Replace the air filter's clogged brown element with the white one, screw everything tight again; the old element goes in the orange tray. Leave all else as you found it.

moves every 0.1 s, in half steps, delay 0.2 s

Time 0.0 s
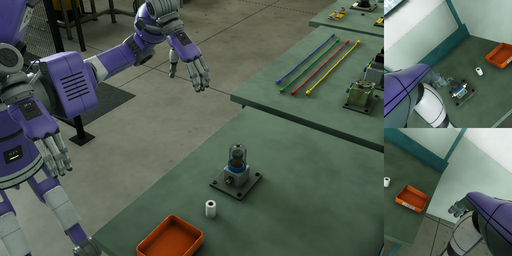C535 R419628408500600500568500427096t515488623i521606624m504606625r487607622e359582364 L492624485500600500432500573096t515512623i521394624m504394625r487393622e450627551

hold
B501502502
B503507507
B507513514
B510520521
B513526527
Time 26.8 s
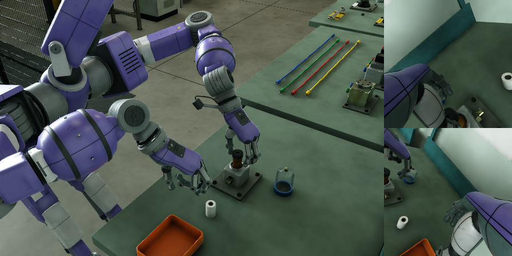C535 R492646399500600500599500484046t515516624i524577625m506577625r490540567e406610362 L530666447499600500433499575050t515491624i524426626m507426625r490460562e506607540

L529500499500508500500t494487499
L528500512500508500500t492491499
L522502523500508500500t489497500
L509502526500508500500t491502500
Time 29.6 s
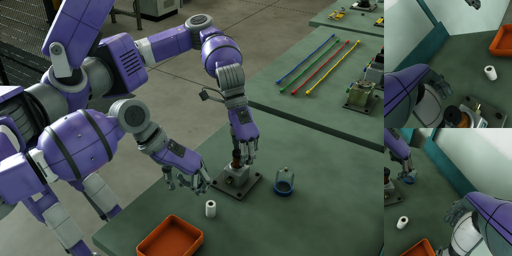C535 R492646399500600500599500484046t515516624i524577625m506577625r490540567e406611362 L529666448501600500464500593051t507492624i524425626m507425625r490460566e505610544

L516500479500506500500t503485500
L525500487498506500500t498483499
L529500499498508500500t496486499
L528502514500508498500
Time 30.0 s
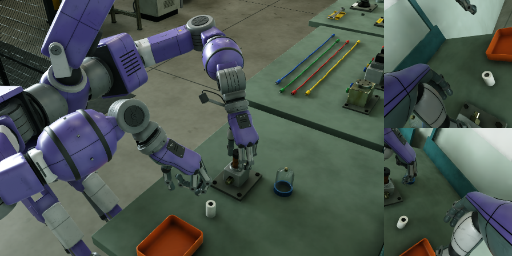C535 R492646399500600500599500484046t515516624i524577625m506577625r490540567e406611362 L529665443500600500468499595050t524490625i524425626m507425625r490460566e507609539

L520504524500508500500t491499500
L509504528500508500500t489505501
L496506530502508500500t488511502
L484506528502508500500t492515503
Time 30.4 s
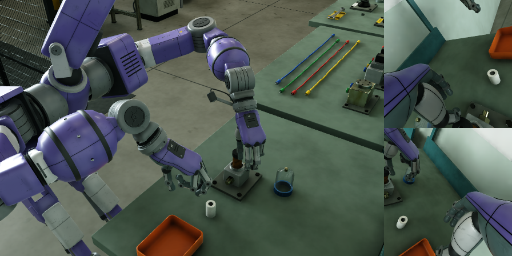C535 R492646399500600500599500484046t515516624i524577625m506577625r490540567e406611362 L533665444500600499473501596028t522468622i524425626m507425625r490460566e507610539

L476506520502508500500t497519503
L467504510502508500500t502518502
L466502495500508502500t506513501
L472502484500506502500t510505501
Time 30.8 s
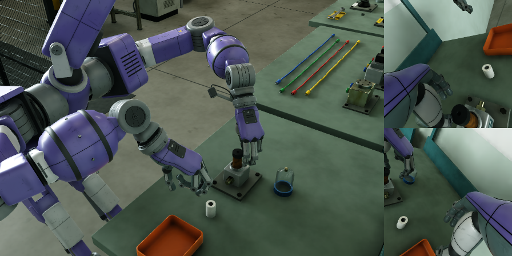C535 R493646399500600500599500484046t515516624i524577625m506577625r490540567e406611362 L532665449501600500478500598036t504477623i524425626m507425625r490460566e506611543

L484502477500506500500t511498501
L493500472500508500500t510493501
L505500473500508500500t506488500e512510472
L516500479500508500500t501484500e509508477
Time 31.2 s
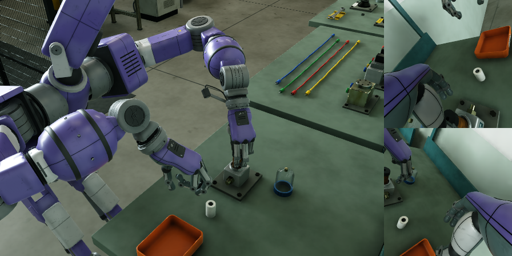C535 R492646399500600500599500484046t515516624i524577625m506577625r490540567e406611362 L527665447500600500483500599055t512495624i524425626m507425625r490460566e506611542

L525500489500508500500t497483500e507510483
L531500500498508500500t492486499e503508494
L528502514498508500500t489493499
L518506524500508500500t491501500
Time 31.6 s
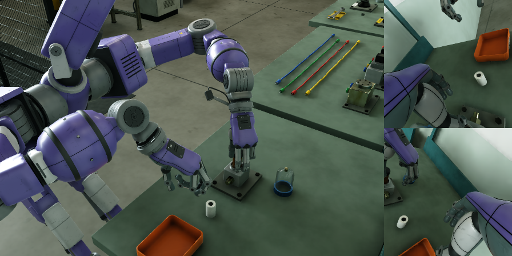C535 R492646399500600500599500484046t515516624i524577625m506577625r490540567e406611362 L528665442500600500489500599041t527482624i524425626m507425625r490460566e508612537

L506504530502508500500t492507501
L494504529502508500500t495511502
L486504530500506500500t499514502
L482504531500506502500t504513502
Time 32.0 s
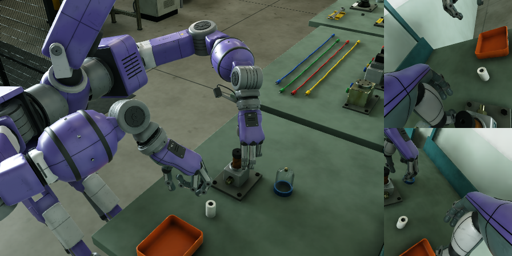C535 R492646399500600500599500484046t515516624i524577625m506577625r490540567e406611362 L533665445500600500494500600028t513468622i524425626m507425625r490460566e508613539

L483502525t505508501
L486502520500502500500t505503501
L491502513t503498501
Lt502497500
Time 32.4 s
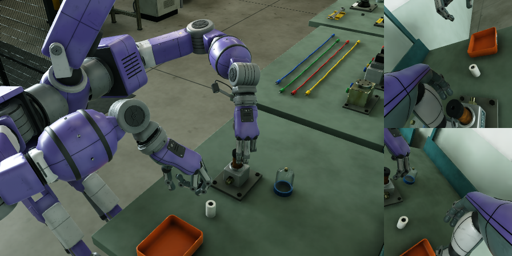C535 R492646399500600500599500484046t515516624i524577625m506577625r490540567e406611362 L530665451500600500498500600043t512483624i524425626m507425625r490460566e506614545

Lt500497500
hold
Lt500498500i500503500m499502500
Lt500494500i500506500m499506500
Li500506500
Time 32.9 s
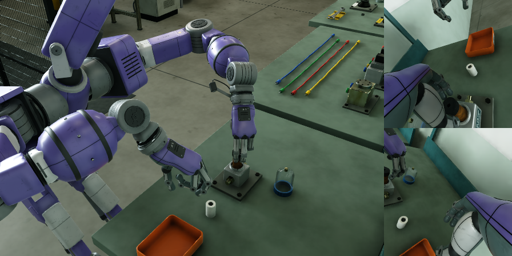C535 R492646399500600500599500484046t515516624i524577625m506577625r490540567e406611362 L529665453500600500498500600041t515481625i524425626m507425625r490460566e505614546

Lt500494500i500507500m500505500
Lt500494500i500507500m500505500
Lt500498500i500507500m500505500
Lt500500499i500502499m500505499
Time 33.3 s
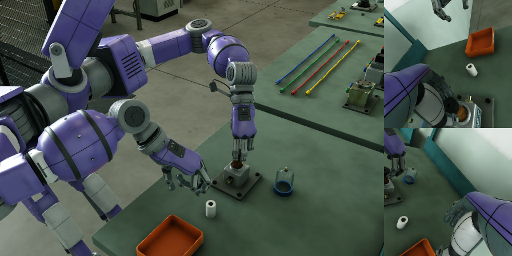C535 R492646399500600500599500484046t515516624i524577625m506577625r490540567e406611362 L529665453500600500498500600028t515476625i524433626m506432626r490460566e505614546

Lt500494499i499504499m500501499
Lt501486497i499506498m500503498r500500498
Lt502480495i499509498m500505498r500500497
Lt502480494i498511497m500508497
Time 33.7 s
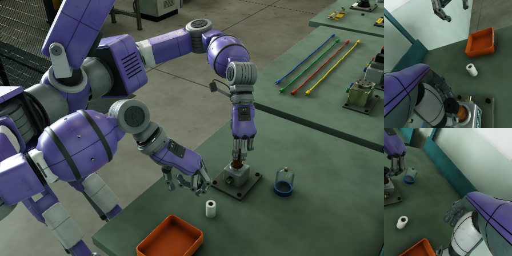C535 R492646399500600500599500484046t515516624i524577625m506577625r490540567e406611362 L529665453500600500498500600026t515476625i524435626m506435625r490460566e505614546

L502498500500482500500r500500497
L502496498500460500500r500500497
L500496498500446500500
L500496500500442500500r500499497e495486505
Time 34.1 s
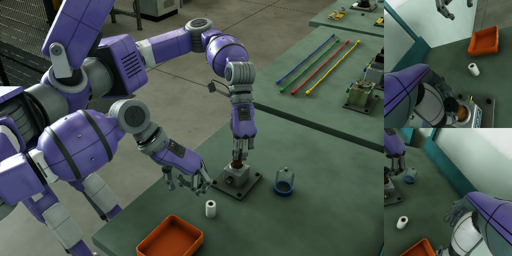C535 R492646399500600500599500484046t515516624i524577625m506577625r490540567e406611362 L529665453500600500489500599024t515473624i524435626m506435625r490460562e505614547

L500496500500442500500
L500496500500444500500
L500498498500460500500r500499498
hold
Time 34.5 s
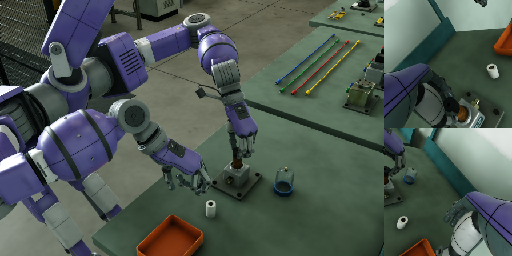C535 R492646399500600500599500484046t515516624i524577625m506577625r490540567e406610362 L529664453500600500450500587024t515473624i524435626m506435625r490459559e504610548

L500500500
Lr500499498
L500498500
R511502516 L500484500
R525506540 L502468502
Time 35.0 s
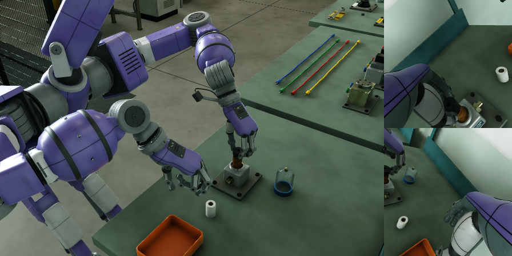C535 R492646399500600500599500484046t515516624i524577625m506577625r490540567e406611362 L529664453500600500440500580024t515473624i524435626m506435625r490458557e504609547

R539510561 L512462521
R549512573 L524468545500502500500
R552512579 L535482570500504500500e478522551
R555514584 L544492586500506500500
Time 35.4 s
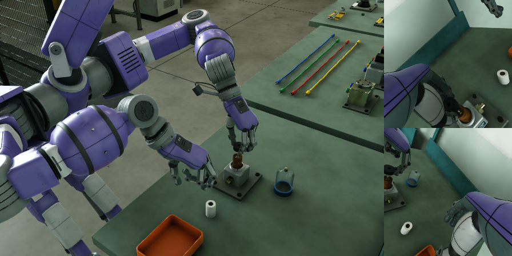C535 R497647406500600500599500484046t515516624i524577625m506577625r490540567e413610365 L530659454500600500440500580024t515473624i524435626m506435625r490457555e503607548

R557514584 L549500595500506500500
R557514583500500498500 L549498593500508500500
R555514584 L546500587
R553514582e562496569 L540502577500506500500
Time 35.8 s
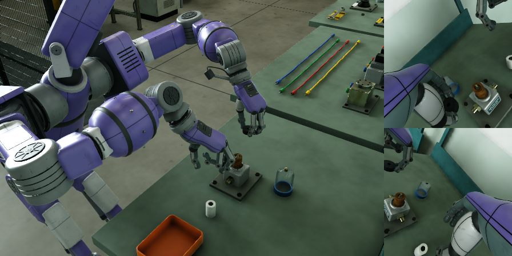C535 R509650424499600500599501484046t515516624i524577625m506577625r490540567e430609375 L539656471500600500443500582024t515473624i524435626m506435625r490457555e497612561

R555514582 L534500564
R554514580 L527500550502504500500
R544524568 L517500530
R533538551
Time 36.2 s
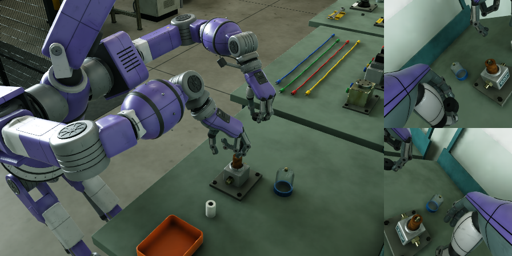C535 R521653441500600500599500484046t515516624i524577625m506577625r490540567e444609390 L548656488500600499447501585024t515473624i524435626m506435625r490457555e492617568

R521544531
R508542512
R502526502
hold
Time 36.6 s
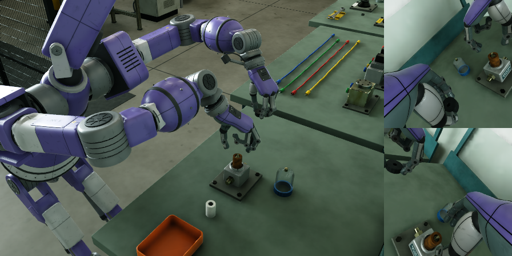C535 R529660453500600500599500484046t515516624i524577625m506577625r490540567e452613401 L550657492500600500448500585024t515473624i524435626m506435625r490457555e491617569

hold
hold
R500516498t500505500i500496500m500496500
R500532498
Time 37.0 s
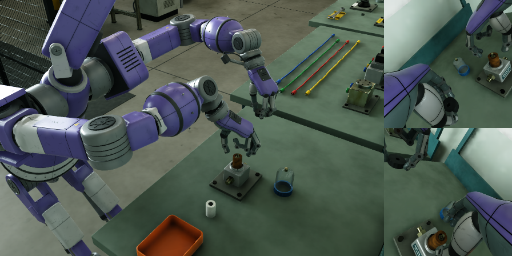C535 R529664453500600500599500484046t515516624i524577625m506577625r490540567e452615401 L550656491500600500448500585024t515473624i524435626m506435625r490457555e491617569

R500532500t500505500i500495500m500496500
R500520500t500504500i500496500m500496500
R500514500t500504500i500496500m500496500
R500510500t500504500i500496500m500496500
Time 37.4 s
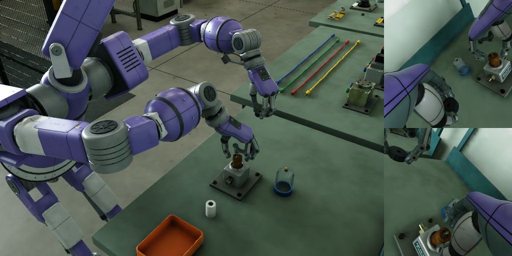C535 R529668453500600500599500484038t515520624i524573625m506573625r490540567e453617401 L550657491500600500448500585024t515473624i524435626m506435625r490457555e491617569

Rt500504500i500496500m500496500
Rt500504500i500496500m500496500
Rt500504500i500496500m500496500
Rt500505500i500496500m500496500
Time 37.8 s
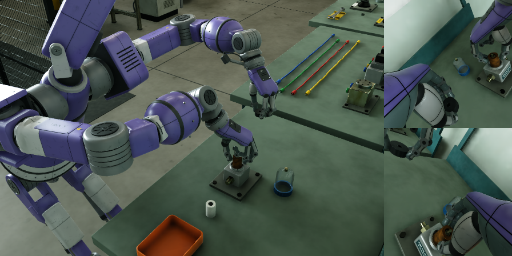C535 R529671453500600500599500484029t515525624i524568625m506568625r490540567e453618401 L550656491500600500448500585024t515473624i524435626m506435625r490457555e491617569

Rt500505500i500496500m500496500
Rt500500499i500498500m500496500
Rt500505498m500499499r500500499
R500498500t500510497i499497499m500497498r500500497
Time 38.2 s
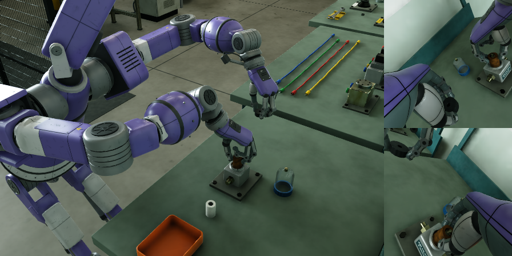C535 R529671453500600500599500484021t515528625i524564626m506564625r490540567e453618401 L550656491500600500448500585024t515473624i524435626m506435625r490457555e491617569

R500488500t501515496i499495498m500496498
R500474500r500500497
R500458498t501513497r500500497
R500448498i499494499m499495498r500500497
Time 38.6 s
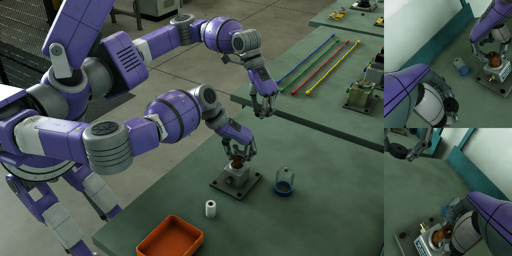C535 R529669453500600500599500484020t515529624i524564625m507564625r490540564e453618401 L550656491500600500448500585024t515473624i524435626m506435625r490457555e491617569

R500444500t501512497m499494498r500500497
R500450500r500500497
R500470502
Rr500501497
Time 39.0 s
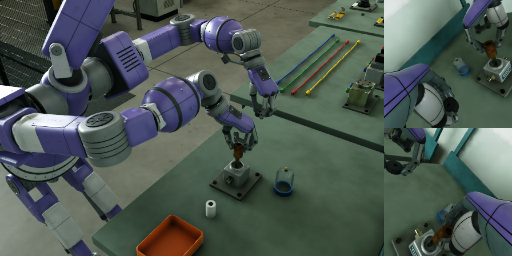C535 R529658453500600500599500484019t515530624i524564626m506564625r490540560e452612401 L550656491500600500448500585024t515473624i524435626m506435625r490457555e491617569

hold
hold
R485502481r500501499
R469506459
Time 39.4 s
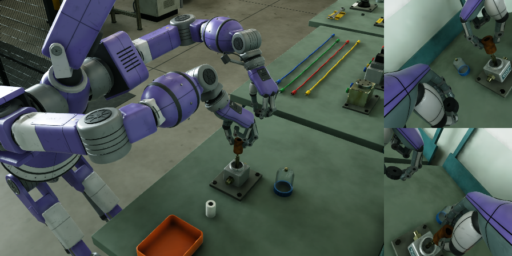C535 R529656453500600500599500484019t515530624i524564626m506564625r490541557e452610402 L550657491500600500448500585024t515473624i524435626m506435625r490457555e491617569

R455508440
R448510433t501511497i499493498r500501499
R441512425
R440512421
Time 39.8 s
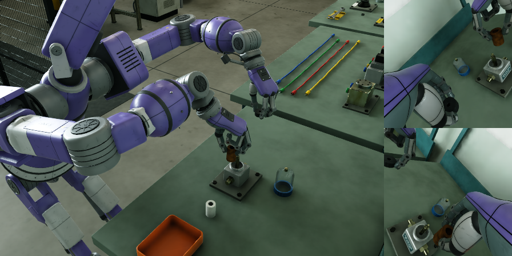C535 R522657444501600500599499484019t515530624i524564626m506564625r490542556e447611393 L550656491500600500448500585024t515473624i524435626m506435625r490457555e491617569

R438512421
R438512421
R440512421
R442510423
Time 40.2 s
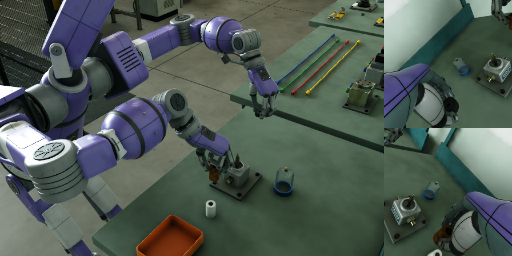C535 R508659427501600500599499484019t515530624i524564626m506564625r490543555e434612377 L550656491500600500448500585024t515473624i524435626m506435625r490457555e491617569

R440510423
R438512421e409508454
R438514421
R442514423
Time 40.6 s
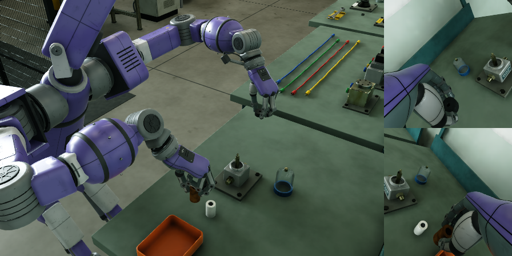C535 R495662411501600500599499484019t515530624i524564626m506564625r490543555e417615365 L550657491500600500448500585024t515473624i524435626m506435625r490457555e491617569

R450528435
R461540450
R477546471 Lt501482495i499512496
R489544486
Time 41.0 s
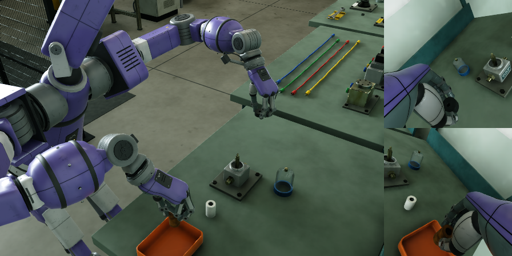C535 R484666396501600500599499484019t515530624i524564626m506564625r490543555e397619358 L550657491500600500448500585024t515473624i524435626m506435625r490457555e491617569

R497528495
hold
hold
hold
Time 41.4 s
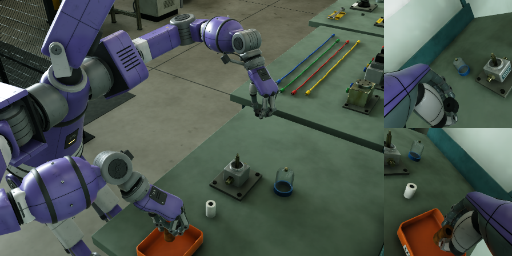C535 R481674393500600500599500484019t515530624i524564626m506564625r490543555e392623357 L550657491500600500448500585023t514474624i525436626m506435625r490457555e491617569

R500520500
R500540500 Lt503482496
R500544500
R500534500
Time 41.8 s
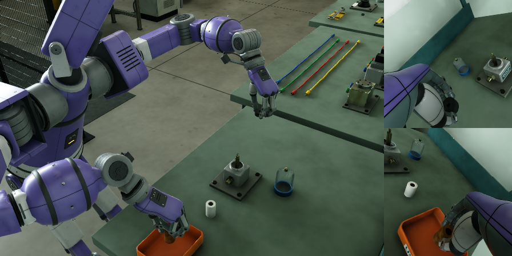C535 R481677393500600500599500484019t515530624i524564626m506564625r490543555e392624357 L550656492500600500448500585023t514474624i525436626m506435625r490457555e491617569

R500526500 Lt504481495
R500518500
hold
R500502500e502494500
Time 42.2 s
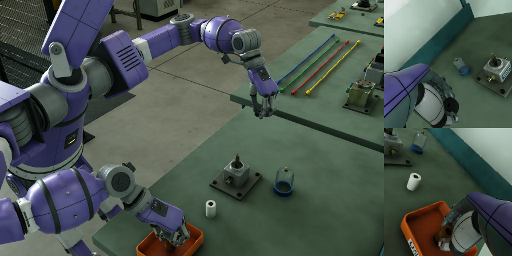C535 R481684393500600500599500484019t515530624i524564626m506564625r490543555e393628357 L550656491500600500448500585023t515474625i525436625m506435625r490457555e491617569

hold
hold
Rt500508498i499495498m500496498
Rt500503499i500498499m500499499
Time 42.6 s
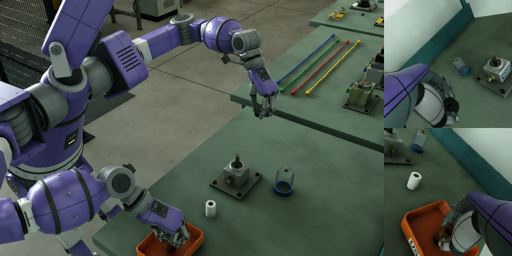C535 R481684393500600500599500484019t515530624i524564625m506564625r490543555e393627357 L550657491500600500448500585023t515474625i525436625m506435625r490457555e491617569

Rt500499500i500501500m500501500
Rt500499500i500502500m500502500
Rt500499500i500502500m500502500
Rt500498500i500503500m500502500
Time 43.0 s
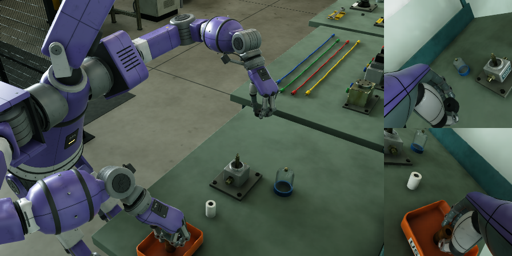C535 R481684393500600500599500484022t515528624i524565625m506565625r490543555e393627357 L550656491500600500448500585023t515474625i525436625m506435625r490457555e491617569

Rt500495500i500506500m500505500r500499502
Rt500489500i500511500m500511500r500499505
Rr500497506
Rr500498506
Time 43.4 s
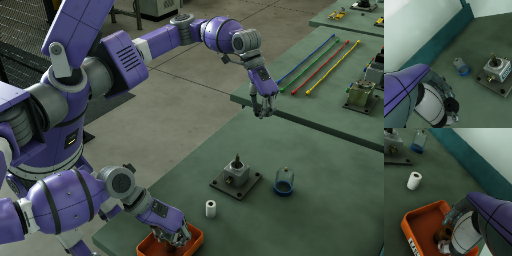C535 R481684393500600500599500484030t515525624i524570625m506569625r490542556e393627357 L550656491500600500448500585023t515474625i525436625m506435625r490457555e491617569

Rr500499505
Rr500500504 Li497511497m500506498
R500496500
R500474500
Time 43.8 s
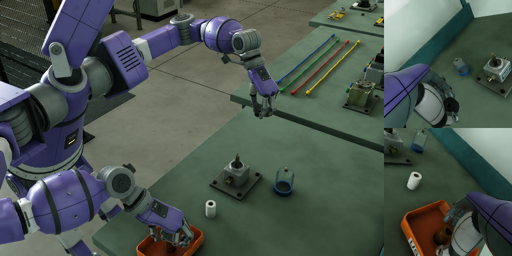C535 R481684393500600500599500484046t515517624i524577625m506577625r490540564e393627357 L550656491500600500448500585023t515474625i525436625m506435625r490457555e491617569

R504448503r500500501
R519438520
R537444540
R558466560
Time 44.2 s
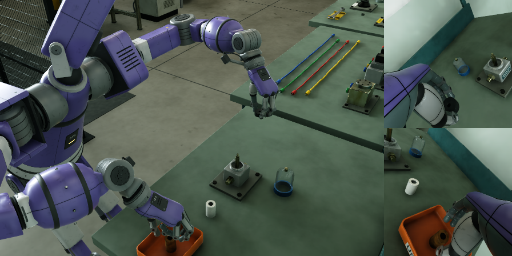C535 R482677393500600500599500484046t515516624i524578625m506577625r490540566e393625357 L550656491500600500448500585024t516474625i524435626m506435625r490457555e491617569

R567492572e600488532
R572502577e601492538
R571504575e595492545
R562510567e581502544
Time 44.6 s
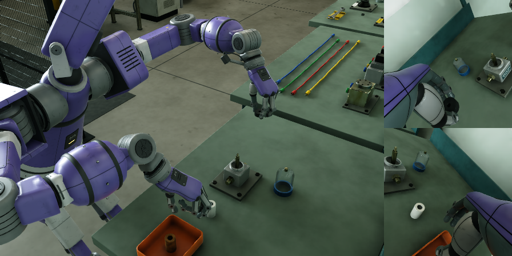C535 R494671407500600500599500484046t515516624i524578625m506577625r490540566e409621361 L550657491500600500448500585024t516474625i524435626m506435625r490457555e491617569

R550520555
R532532535
R515534517
R505524505
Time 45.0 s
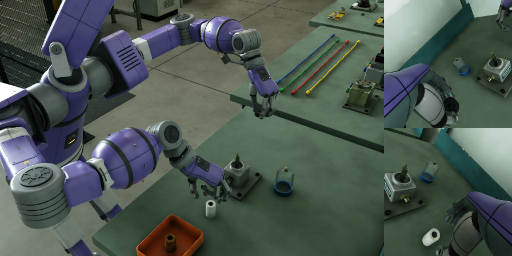C535 R507674420500600500599500484046t515516624i524578625m506577625r490540566e427621370 L550657492500600500448500585024t516474625i524435626m506435625r490457555e491617569

hold
hold
Lt501481494
R498502500t500503500i500497500m501498500
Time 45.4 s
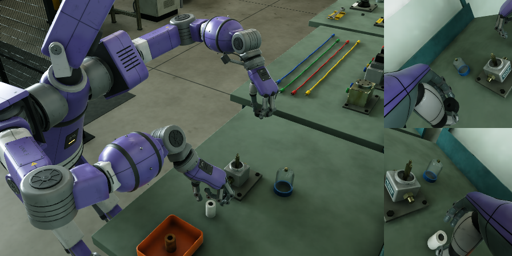C535 R508678421500600500599500484046t515516624i524578625m506577625r490540566e429624372 L550656491500600500448500585024t516474625i524435626m506435625r490457555e491617569

R498516500t500505500i500495500m501496500
R500528500
R500528500t500504500i500495500m500496500
R500520500t500504500i500495500m500496500
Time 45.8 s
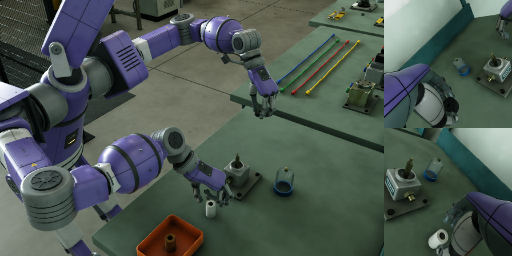C535 R508681421500600500599500484040t515519624i524574625m507575625r490540566e429625372 L550656491500600500448500585024t515474624i524435626m506435625r490457555e491617569

R500516500i500495500m500496500
R500510500t500504500i500495500m500496500
Rt500504500i500495500m500496500
Rt500504500i500495500m500496500
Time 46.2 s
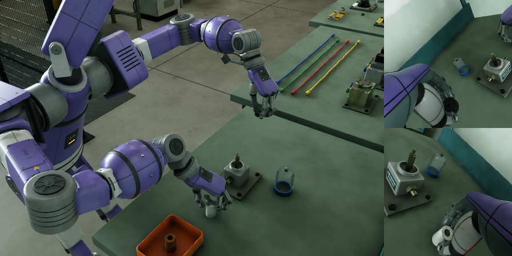C535 R508685421500600500599500484031t515523624i524568625m507570625r490540566e429628372 L550656491500600500448500585024t515474624i524435626m506435625r490457555e491617569

Rt500504500i500495500m500496500
Rt500504500i500495500m500496500
Rt500499500i499500500m500496501
Rm500496501
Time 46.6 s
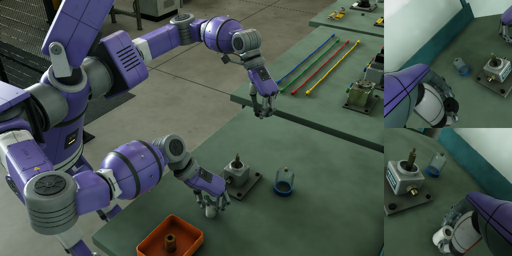C535 R508685421500600500599500484023t515527624i524563626m507565625r490540566e429628372 L550656491500600500448500585024t515474624i524435626m506435625r490457555e491617569

Rt500504499i499497499m499500500
Rt501510498i500494499m500499499r500500499
Rt501511498m500499498r500500497
R500498500t501510498i499494499m500497498
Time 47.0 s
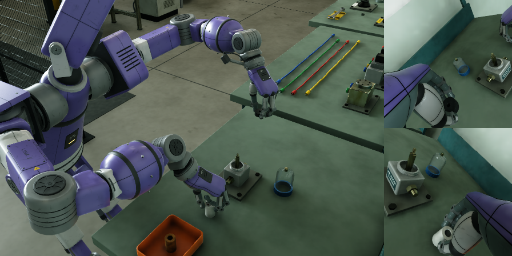C535 R508685421500600500599500484022t515526624i523563625m506563626r490540566e429628372 L550656491500600500448500585024t515474624i524435626m506435625r490457555e491617569

R500490500t501510498m500496498r500500497
R500478500i498493498r500500497
R500466500
R500462500t501510498r500500497
